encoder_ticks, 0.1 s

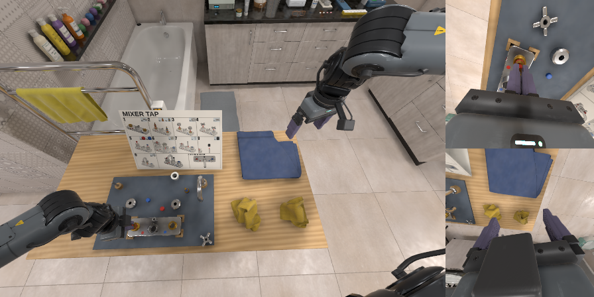R joints -24 131 25 116 -67 30 140, 421 -372 1204, 0 0 -100, 0 -100 0, 94. L joints 95 53 -122 115 -63 -9 50, 396 287 945, 0 0 -100, 99 -15 0, 7. Torso joints 758. Base. Camera 221 -23 1634, 45 -17 -87, -35 -94 0
1773,3537,2331,3370,1284,2389,3641,94,3124,2655,663,3353,1330,1947,2613,7,758,0,0,2048

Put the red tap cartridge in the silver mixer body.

1773,3537,2331,3370,1284,2389,3641,94,3116,2653,662,3348,1337,1942,2609,0,758,0,0,2048
